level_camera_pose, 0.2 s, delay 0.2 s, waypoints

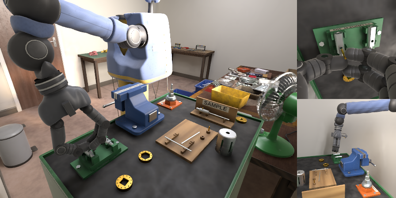R -150 307 351, 31 95 3, 74 -27 62, 0, tips 0 -9 158, 15 6 160, -15 4 159. Base. Camera 369, 0 42 91, 100 -1 0
R463577338531595503574473562000t500500500i500500500m500500500 B500500500

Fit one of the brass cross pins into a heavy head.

R463579338531595503574473562000t500502499i500498499m500499499
